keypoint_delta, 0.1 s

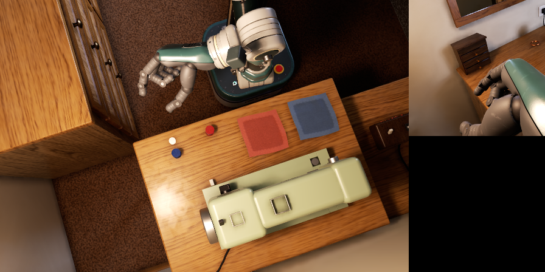R -96 660 172, -48 58 -66, -86 -15 49, 27, tips 15 17 124, 15 75 125, 6 44 74, -10 40 66, -22 39 59. Camera 1120, -1 99 15, 100 1 0

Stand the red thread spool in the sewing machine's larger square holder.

R502522502531524508518525504t500499500i500502500m500500501r500500501l500500500
